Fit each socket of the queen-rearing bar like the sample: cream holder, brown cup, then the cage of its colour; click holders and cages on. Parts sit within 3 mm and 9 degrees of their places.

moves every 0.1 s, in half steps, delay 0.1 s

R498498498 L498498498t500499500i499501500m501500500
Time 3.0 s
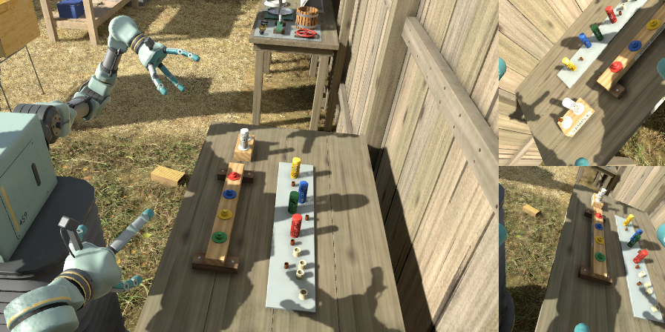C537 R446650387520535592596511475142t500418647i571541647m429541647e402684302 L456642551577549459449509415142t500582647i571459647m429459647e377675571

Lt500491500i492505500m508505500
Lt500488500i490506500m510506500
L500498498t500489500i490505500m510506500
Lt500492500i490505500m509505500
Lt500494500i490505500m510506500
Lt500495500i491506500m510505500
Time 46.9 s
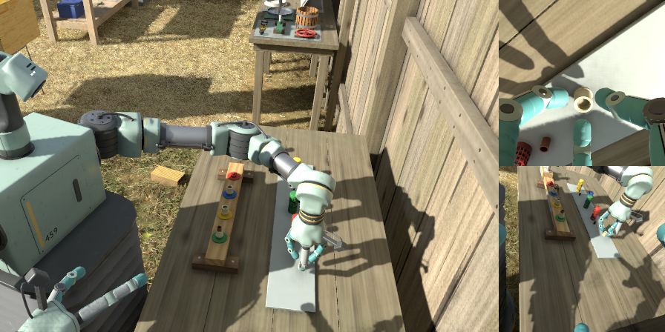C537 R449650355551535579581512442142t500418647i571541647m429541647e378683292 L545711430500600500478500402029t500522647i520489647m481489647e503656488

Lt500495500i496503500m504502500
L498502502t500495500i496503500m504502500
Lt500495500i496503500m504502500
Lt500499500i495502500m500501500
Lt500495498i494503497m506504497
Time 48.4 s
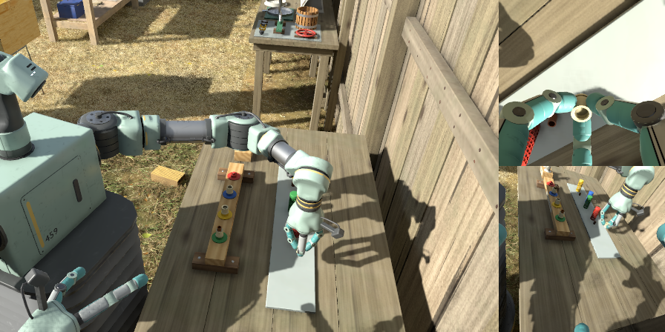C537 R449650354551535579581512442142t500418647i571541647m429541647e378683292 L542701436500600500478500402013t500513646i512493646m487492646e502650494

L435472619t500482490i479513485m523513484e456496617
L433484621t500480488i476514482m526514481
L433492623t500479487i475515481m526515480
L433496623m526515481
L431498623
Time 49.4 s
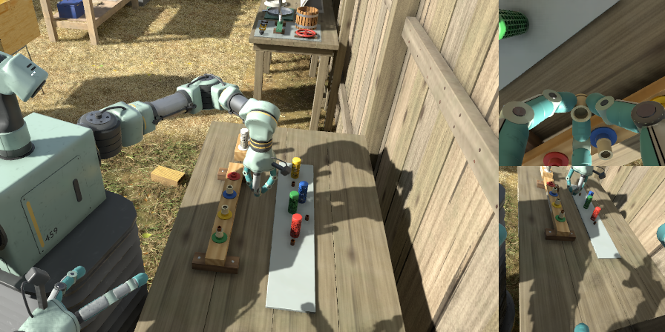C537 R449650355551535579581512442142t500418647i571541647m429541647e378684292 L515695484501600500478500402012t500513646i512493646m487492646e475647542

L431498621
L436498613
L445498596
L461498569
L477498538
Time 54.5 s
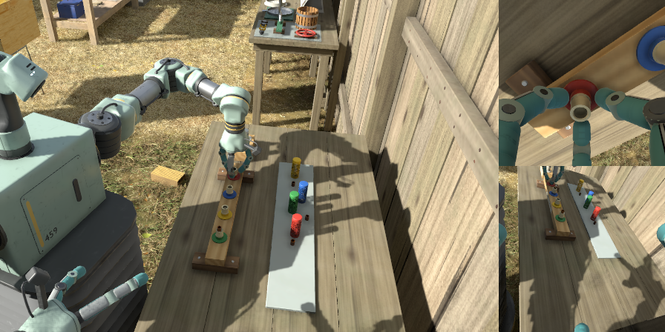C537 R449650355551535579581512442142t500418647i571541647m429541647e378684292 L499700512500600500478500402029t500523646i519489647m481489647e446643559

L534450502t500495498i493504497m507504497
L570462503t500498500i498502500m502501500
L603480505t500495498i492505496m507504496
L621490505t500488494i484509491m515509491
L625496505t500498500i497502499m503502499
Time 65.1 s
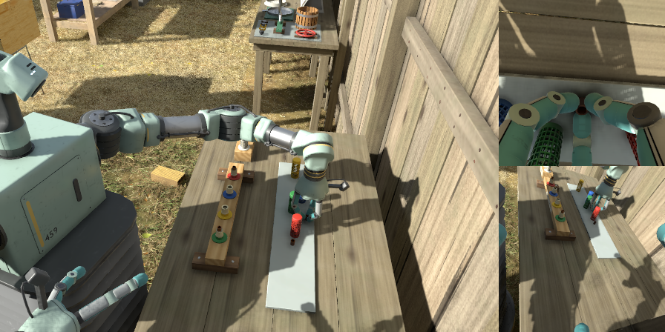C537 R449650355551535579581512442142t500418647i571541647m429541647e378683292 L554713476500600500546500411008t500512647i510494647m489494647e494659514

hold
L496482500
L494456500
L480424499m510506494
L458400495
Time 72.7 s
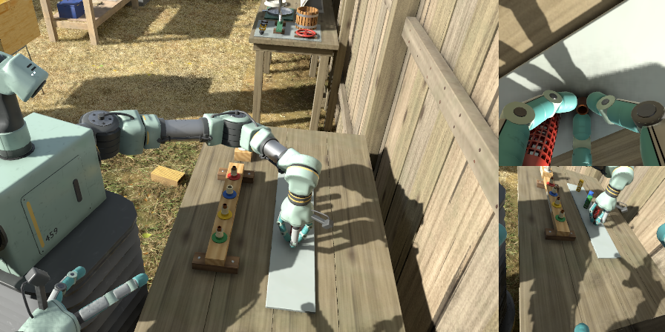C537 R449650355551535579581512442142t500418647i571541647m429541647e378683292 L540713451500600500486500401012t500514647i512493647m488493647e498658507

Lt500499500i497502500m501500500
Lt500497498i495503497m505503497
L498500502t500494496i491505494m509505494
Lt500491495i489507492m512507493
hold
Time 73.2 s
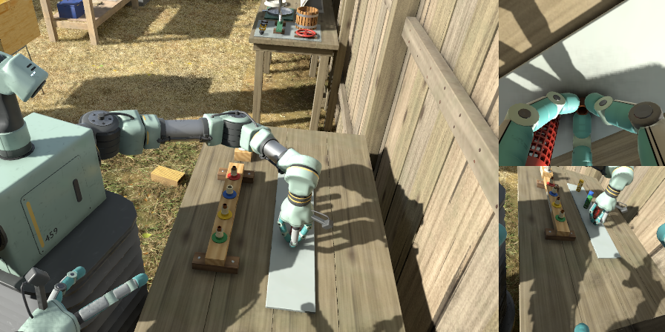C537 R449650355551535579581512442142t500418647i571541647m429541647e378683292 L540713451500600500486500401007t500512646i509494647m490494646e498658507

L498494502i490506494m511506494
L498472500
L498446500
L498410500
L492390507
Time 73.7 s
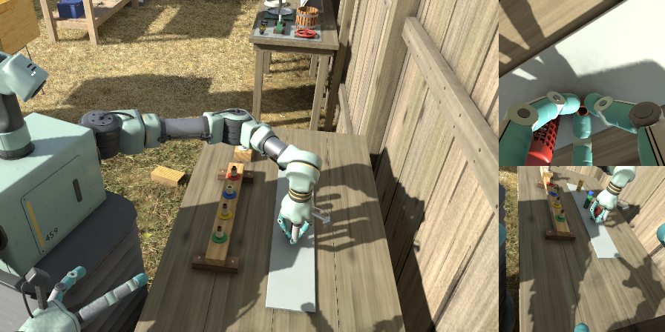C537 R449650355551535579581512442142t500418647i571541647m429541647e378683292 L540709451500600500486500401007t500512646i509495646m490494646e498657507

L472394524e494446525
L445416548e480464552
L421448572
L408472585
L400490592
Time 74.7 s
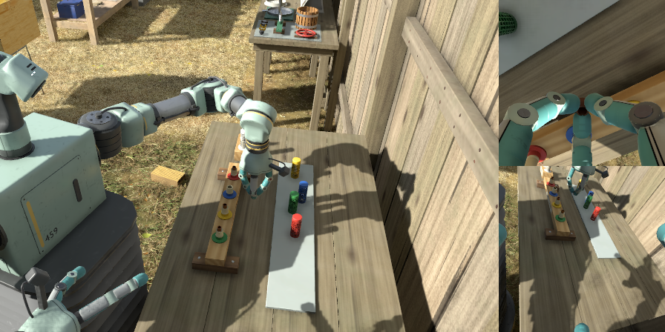C537 R449650355551535579581512442142t500418647i571541647m429541647e378684292 L513691475501600500486500401007t500512646i509495646m490494646e481647536

L412498579
L430498563
L455498537
L477498518500500502500
hold
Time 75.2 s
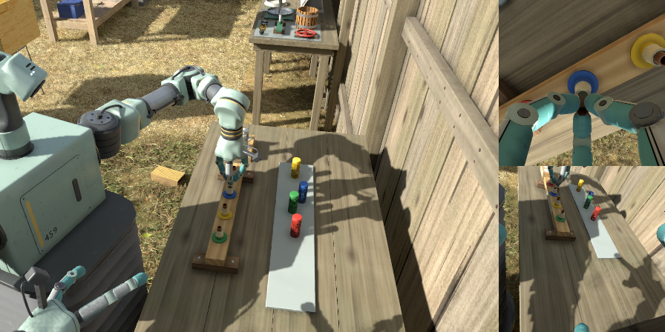C537 R449650355551535579581512442142t500418647i571541647m429541647e378684292 L496691490500600500486500401007t500512646i509495646m490494646e463645551

hold
hold
hold
L498506500
L498514500
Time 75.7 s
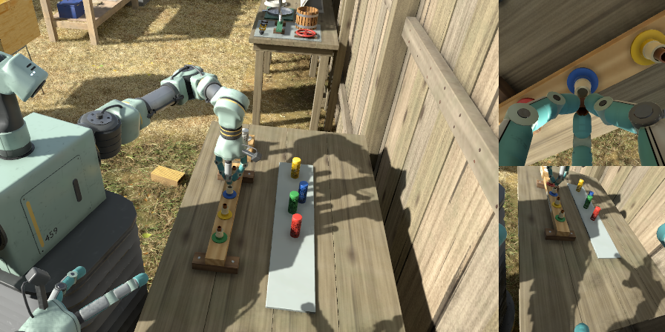C537 R449650355551535579581512442142t500418647i571541647m429541647e378684292 L496691491500600500486500401007t500512646i509495646m490494646e462645551

L498520500
L498520500
L498518500
L498514500
L498508500
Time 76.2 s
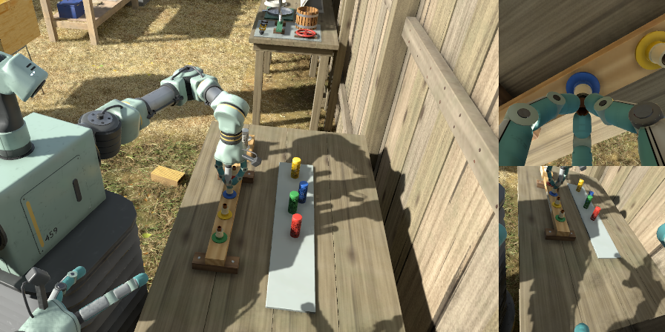C537 R449650355551535579581512442142t500418647i571541647m429541647e378684292 L496695491500600500487500401007t500512646i509495646m490494646e462645551

L498504500
L498502500
hold
hold
hold
Lt500494497i493504496m508505496
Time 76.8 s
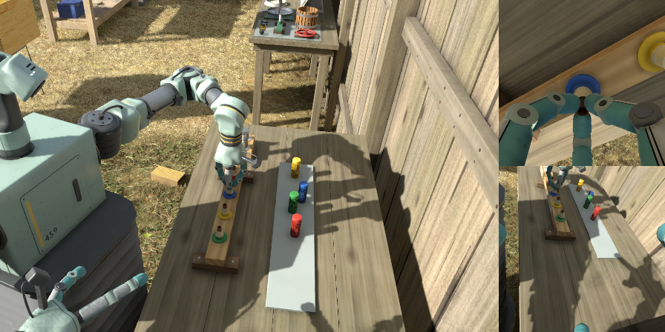C537 R449650355551535579581512442142t500418647i571541647m429541647e378684292 L496697491500600500486500401007t500512646i509495646m490494646e462646552

L498496500t500498499i498501499m503502499
Lt500501500i501500500m499500500
Lt500502500i502499500m498499500
Lt500503500i502499500m497498500
Lt500504500i503498500m497498500
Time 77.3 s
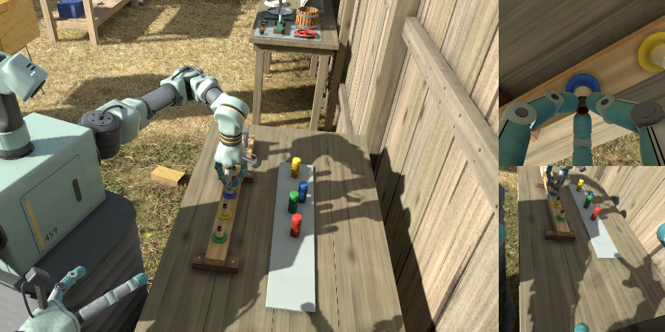C537 R449650355551535579581512442142t500418647i571541647m429541647e378684292 L496696491500600500487500401011t500514646i511494646m488494647e462646552

Lt500504500i504498500m497498500
hold
L500494500t500504500i505497500m496497500
L514486501t500510500i510494500m491494500
L538478503500498500500
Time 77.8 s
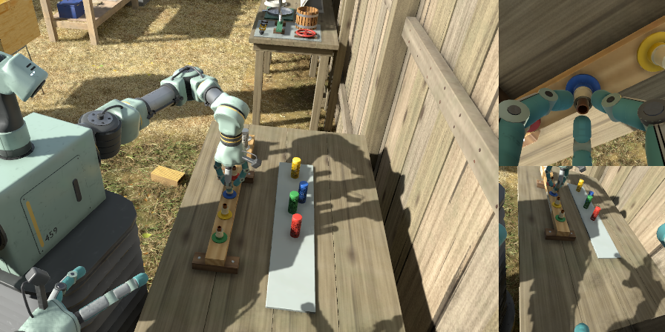C537 R449650355551535579581512442142t500418647i571541647m429541647e378684292 L496696491500600500486500401023t500520646i517491646m483491647e462646551

L575480509500496500500
L605486512
L625494515500494500500
L633496514500494498500
L635498514500494498500
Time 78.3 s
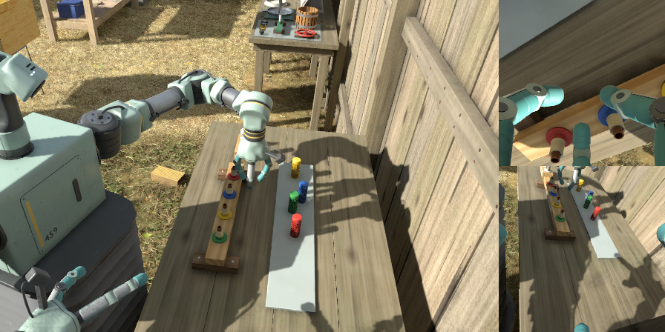C537 R449650355551535579581512442142t500418647i571541647m429541647e378684292 L514694493499600500489500401040t500528646i524486646m476486647e469647547

L635496514500494498500
L634498516
L629496515500494498500
L613498514
L591496509502494498500
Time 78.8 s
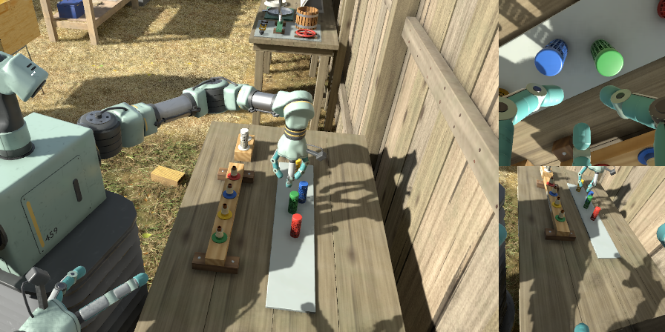C537 R449650355551535579581512442142t500418647i571541647m429541647e378683292 L542694496499600499493499400040t500528646i524486646m476486647e482647534

L555496508
hold
L504496502
hold
hold
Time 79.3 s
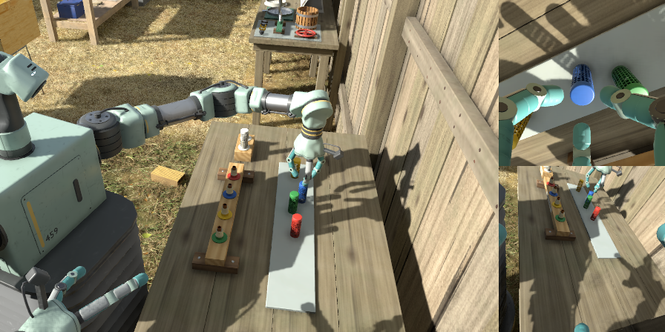C537 R449650355551535579581512442142t500418647i571541647m429541647e378683292 L552694497499600500495500400040t500528646i524486646m476486647e488646526

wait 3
L498496498
hold
hold
L500510498500500498500
L500524500
L500536500
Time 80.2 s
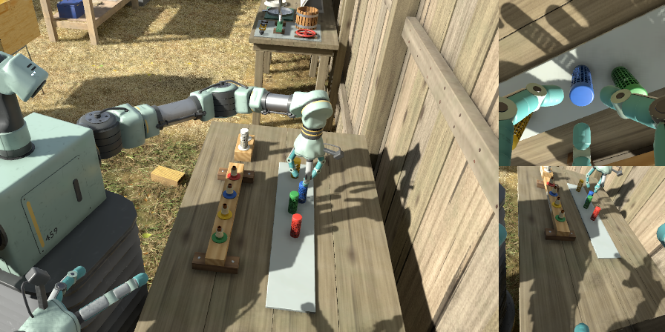C537 R449650355551535579581512442142t500418647i571541647m429541647e378683292 L552694497500600500495500400040t500528646i524486646m476486647e489646526

L498538500t500496500i497502500m504502500
L498528500t500495500i496502500m505503500
L498518500t500495500i496502500
Lt500495500i496502500m505503500
L496502500t500495500i496502500m505503500
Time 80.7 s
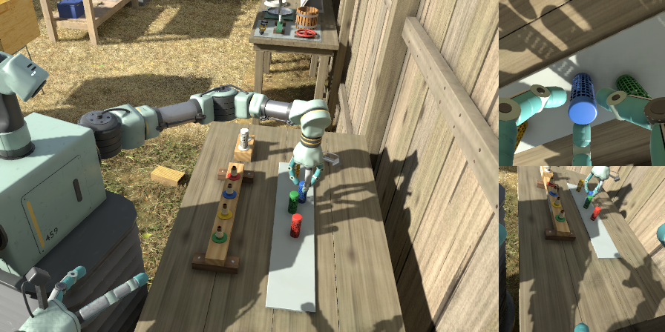C537 R449650355551535579581512442142t500418647i571541647m429541647e378683292 L553701497500600500495500400031t500523646i521488646m480488647e488649526

Lt500495500i496502500m505503500
Lt500498500i496503500m501501500
Lt500491496i488507494m513508493
Lt500481489i476514484m525515483
Lt500477487i472516480m529517479
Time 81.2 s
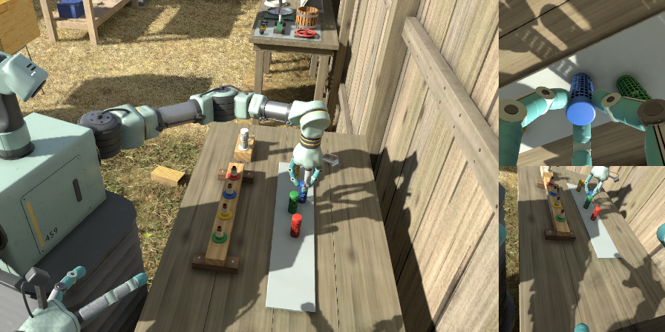C537 R449650355551535579581512442142t500418647i571541647m429541647e378683292 L552701497500600500495500400024t500519647i518489647m483490647e488650526

Li473515482m528516480
L496482498i474515482
L496458498
L484428497
L464404497
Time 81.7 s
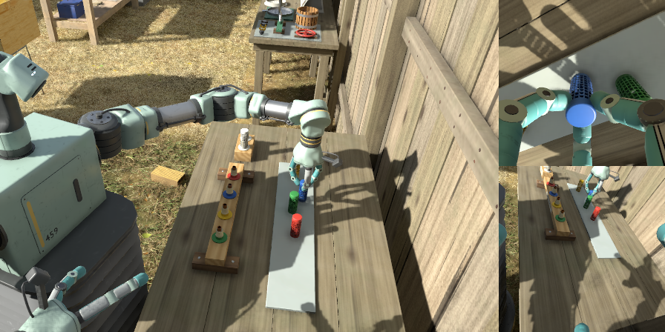C537 R449650355551535579581512442142t500418647i571541647m429541647e378684292 L552699497500600500495500400020t500517646i516490646m484491646e488649526

L433400495
L405412491
L383434489t500478487i473517481m529516479
L371456487t500475485i470518478m532518476
L365474488
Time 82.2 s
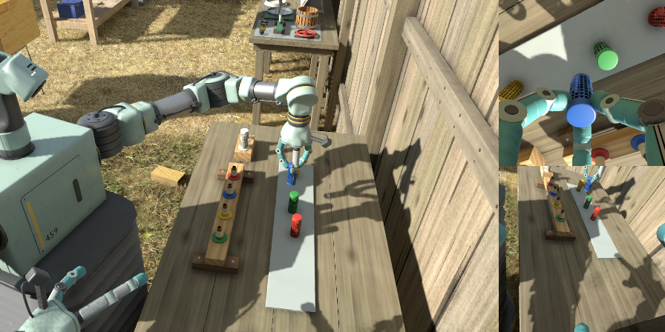C537 R449650355551535579581512442142t500418647i571541647m429541647e378683292 L539682495501600500495500400020t500517646i516490646m485491646e482641534

L361488486
L359496486
L358498484
L369500486
L387498488
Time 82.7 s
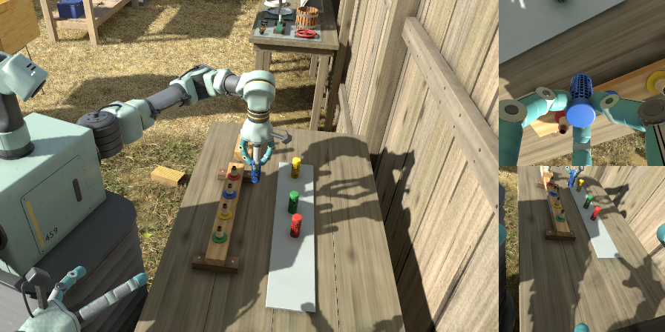C537 R449650355551535579581512442142t500418647i571541647m429541647e378684292 L512679492501600500495500400020t500517645i516490646m485491646e470642546

L417500492
hold
L480500497
hold
hold
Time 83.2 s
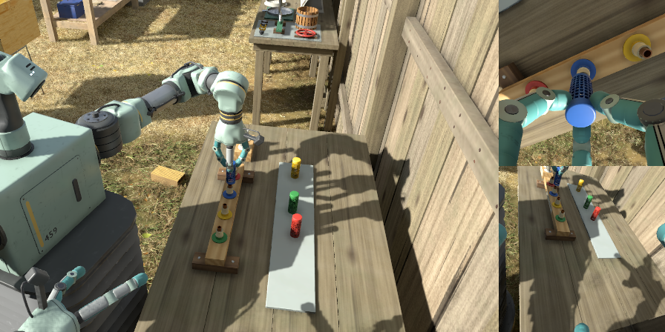C537 R449650355551535579581512442142t500418647i571541647m429541647e378684292 L496679491501600500495500400020t500517645i516490646m485491646e465642550

hold
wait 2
L496506498
L494518496500500502500
L494532496
L496540498
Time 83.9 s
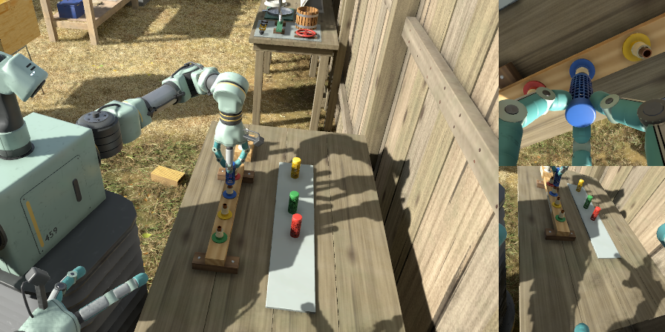C537 R449650355551535579581512442142t500418647i571541647m429541647e378684292 L496680490500600500495500400020t500517645i516490646m485491646e464643550

L496540500
L498534500
L498526500
L498522500
L498522500
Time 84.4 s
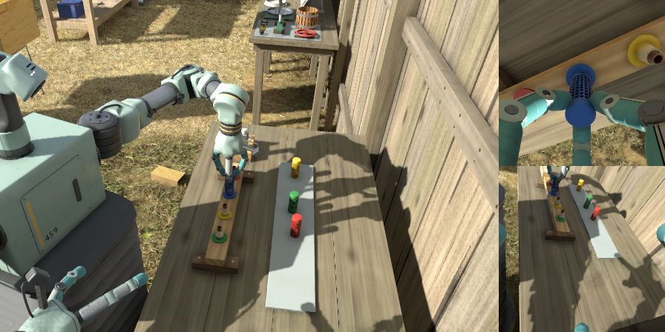C537 R449650355551535579581512442142t500418647i571541647m429541647e378684292 L495688490499600500495500400020t500517645i516490646m485491646e463644551

L496522500
L496524500
L498528500
L498530500
hold
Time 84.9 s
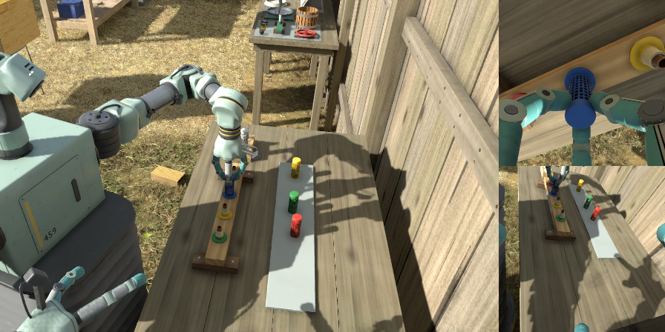C537 R448650355551535579581511442142t500418647i571541647m429541647e378683292 L495691490501600500496500400020t500517645i516490645m485491645e462644551

hold
hold
hold
L498504502
L498492502
L498490502
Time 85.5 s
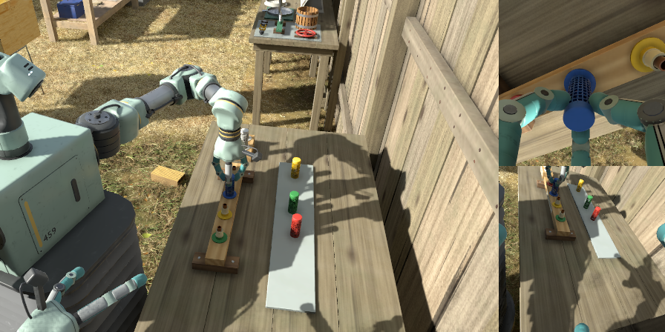C537 R448650355551535579581512442142t500418647i571541647m429541647e378684292 L495692490500600500496500400020t500516644i517489645m485490645e463645551

hold
hold
hold
hold
hold
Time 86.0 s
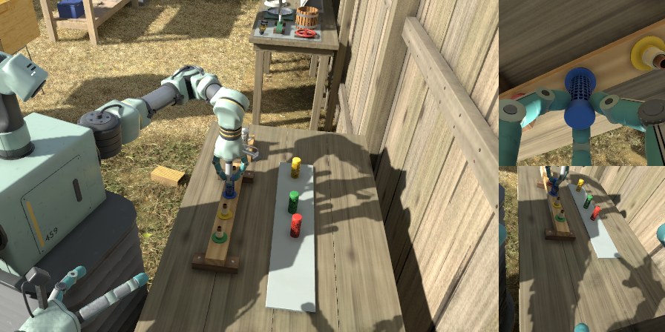C537 R449650355551535579581512442142t500418647i571541647m429541647e378683292 L495691490499600500495500400020t500516645i517490645m485491646e463645551

Lt500487494i483510491m517510490
L498496500t500499500i499500500m501500500
Lt500501500i501499500m499499500
Lt500502500i502499500m498499500
Lt500503499i502499499m498499499
Lt500506500i505497500m494497500
Lt500507500m494497500
Lt500505501i503499501
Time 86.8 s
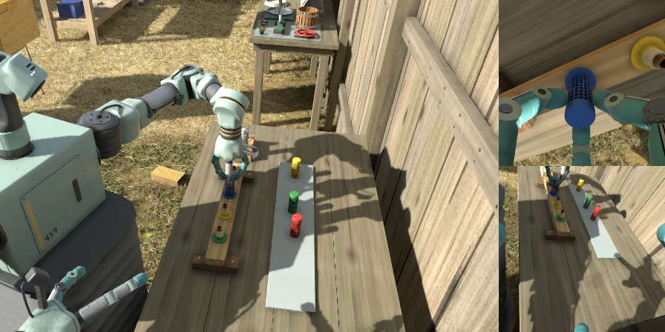C537 R449650355551535579581512442142t500418647i571541647m429541647e378683292 L495691490500600500495500400030t500522645i521488646m481488646e463645551

L498484500t500503501
L502462500i501500500
L528452496m499500500
L568458491t500501500
L605474486
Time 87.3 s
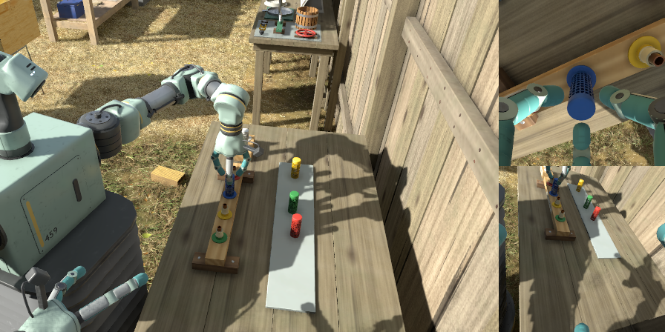C537 R449650355551535579581512442142t500418647i571541647m429541647e378683292 L497687490500600500495500400039t500527647i524486646m476486646e464644550

L627486485
L633494484502500498500
L633500484
L631508484
L629522485
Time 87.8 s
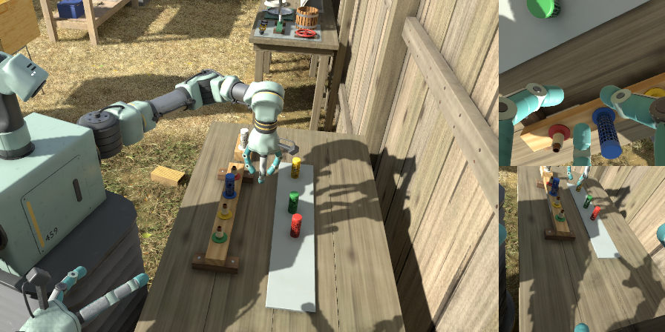C537 R449650355551535579581512442142t500418647i571541647m429541647e378683292 L521684487499600500495500400040t500528647i524486646m476486647e477644539

L611536488
L582550492
L548548495
L522532498
hold
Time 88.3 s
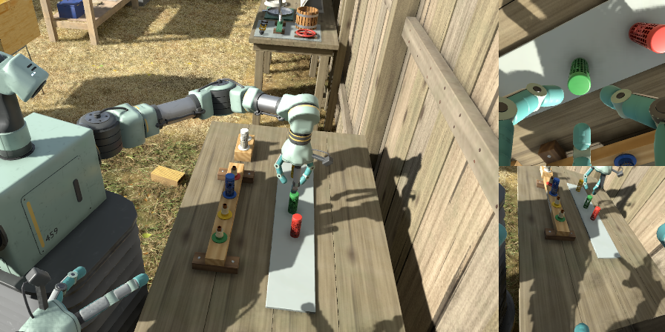C537 R449650355551535579581512442142t500418647i571541647m429541647e378683292 L543691485499600501495501400040t500528647i524486646m476486647e488645527

hold
hold
hold
L498512500
L498526500498500500500
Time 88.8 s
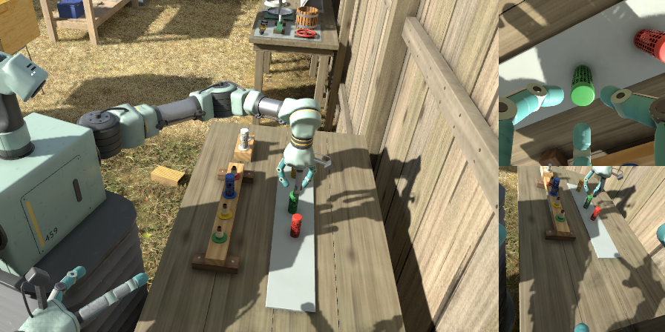C537 R449650355551535579581512442142t500418647i571541647m429541647e378683292 L544693485500600501495501400040t500528647i524486646m476486647e488646527

L498538500
L498538500t500496500i497502500m503502500
L498528500t500495500i496502500m504502500
L498518500t500495500i496502500m504502500
Lt500495500i496502500m504502500
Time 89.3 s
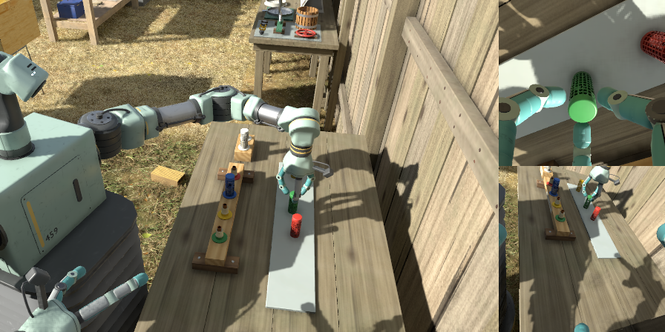C537 R449650355551535579581512442142t500418647i571541647m429541647e378683292 L544700485500600500495500400035t500525647i522487646m478487647e488650527

Lt500495500i496502500m504502500
Lt500495500i496502500m504502500
Lt500495500i496502500m504503500
Lt500496498i495503497m506504497
Lt500486493i482511490m519511489
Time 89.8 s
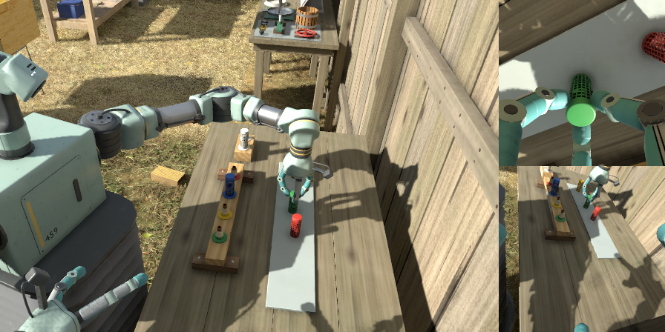C537 R449650355551535579581512442142t500418647i571541647m429541647e378683292 L544701485500600500495500400024t500519647i518489647m482489647e487650527

Lt500477486i471517480m529517479
Lt500474484i469518477m531518476
hold
L496498500m530518477
Lt500476486m530518478
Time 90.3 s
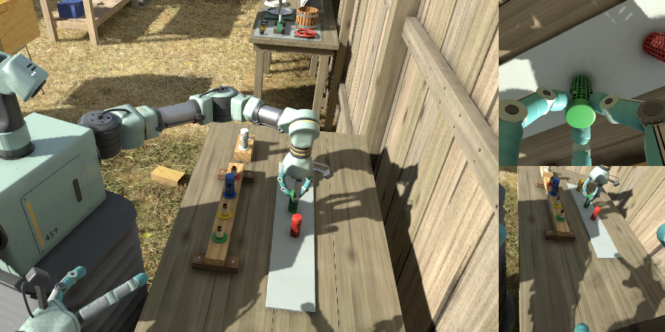C537 R449650355551535579581512442142t500418647i571541647m429541647e378683292 L544701485500600500495500400020t500517645i516490646m484490645e487650527

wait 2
L496472500
L492446499
L479414487
L460398475
L435402457
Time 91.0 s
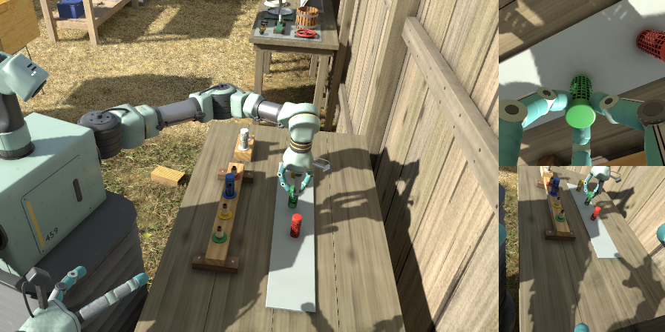C537 R449650355551535579581512442142t500418647i571541647m429541647e378683292 L543695485500600500495500400020t500517645i516490646m484490645e487647527

L416420444
L401444431
L394464426
L388480424e513510483
L388490424
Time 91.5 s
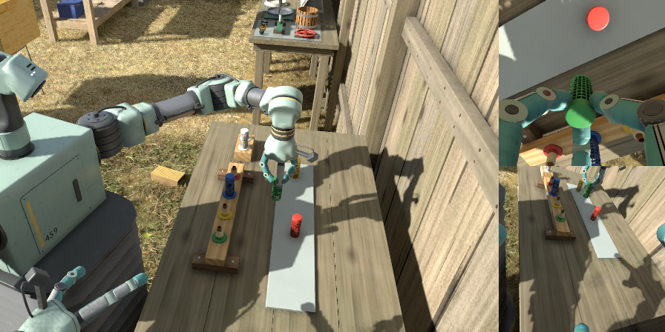C537 R449650355551535579581512442142t500418647i571541647m429541647e378683292 L527680473501600500495500400020t500517645i516491646m484490645e487641528

L386496424
L386498422
L386498422e530502448
L390498424e536506439
L403498435e533504435
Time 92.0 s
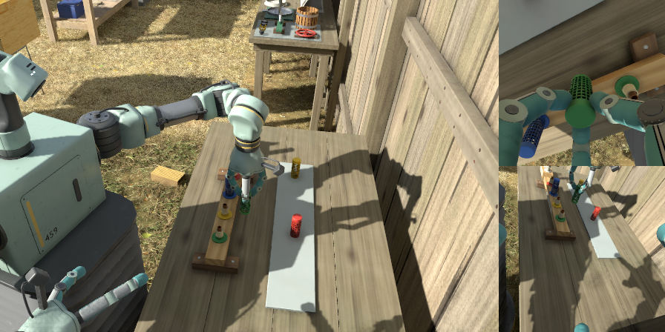C537 R449650355551535579581512442142t500418647i571541647m429541647e378683292 L504679457501600500495500400020t500517645i516491646m484490645e491644522

L422498448i469517477
L449498468
hold
hold
hold
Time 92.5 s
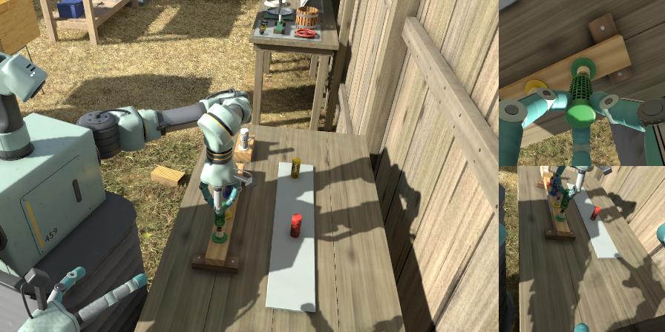C537 R449650355551535579581512442142t500418647i571541647m429541647e378684292 L490679446500600500495500400020t500517645i516490646m484490645e497645512

L498498502
hold
hold
L498508498500500498500
L498518496498500496500
L498532496
